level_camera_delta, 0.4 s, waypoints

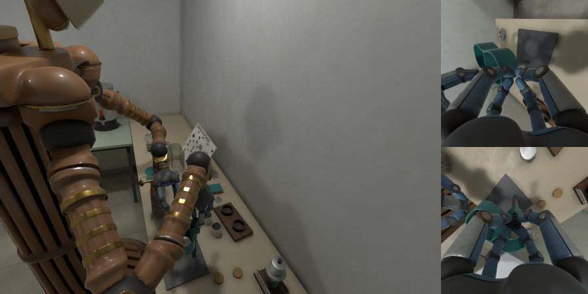R -36 685 582, -1 100 0, 40 0 -92, 26, tips 0 -21 179, 23 0 179, -1 24 180, -23 0 179. L -149 720 661, 34 67 -66, -84 53 10, 13, tips 0 16 179, 16 0 179, 0 -16 179, -16 0 179. Base. Camera 948, 5 50 87, 100 -10 0

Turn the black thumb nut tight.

R501497500500426499508t500495500i504500499m501504499r495500499 L502500497500500500499t500500500i500500500m500501500r500500500 B500500500
